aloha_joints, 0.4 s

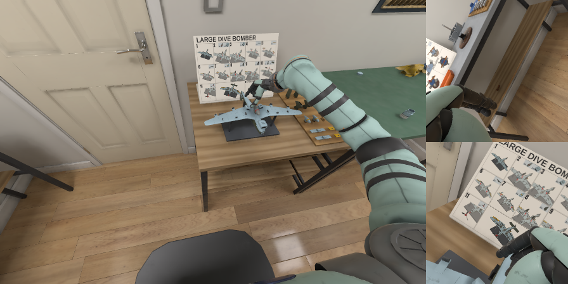R joints 51 58 -25 95 87 -80 62, 600 -259 965, 0 33 -94, 100 1 0, 34, tips 13 13 105, 13 81 106, 5 36 62. L joints -67 67 50 138 80 -109 129, 147 555 903, -21 -1 -98, -15 -99 4, 81, tips 13 10 103, 18 -89 104, 3 -90 105. Torso joints 223. Base. Camera 148 -15 1338, 59 -13 -80, -18 -98 3
[-1.164, 1.164, 0.877, 2.411, 1.403, -1.898, 2.256, 1.00, 0.013, 0.010, 0.103, 0.018, -0.089, 0.104, 0.003, -0.090, 0.105, 0.889, 1.020, -0.433, 1.652, 1.513, -1.401, 1.087, 0.42, 0.013, 0.013, 0.105, 0.013, 0.081, 0.106, 0.005, 0.036, 0.062, 0.223, 0.000, 0.000, 0.000]

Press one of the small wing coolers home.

[-1.165, 1.164, 0.877, 2.411, 1.402, -1.898, 2.256, 1.00, 0.013, 0.010, 0.103, 0.018, -0.089, 0.104, 0.003, -0.090, 0.105, 0.872, 1.012, -0.432, 1.641, 1.495, -1.379, 1.065, 0.39, 0.013, 0.014, 0.105, 0.013, 0.080, 0.105, 0.005, 0.037, 0.062, 0.223, 0.000, 0.000, 0.000]
